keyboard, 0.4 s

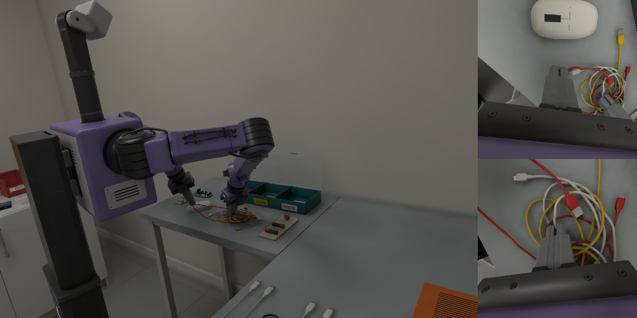R -95 540 1196, -26 90 35, 80 0 60, 2. L -252 499 1251, 26 94 23, 95 -28 9, 1. Base. Camera 573, -3 26 96, 99 12 0

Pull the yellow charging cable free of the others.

R> x2 L> a7 f10 s17 k2 q7 l2 x1
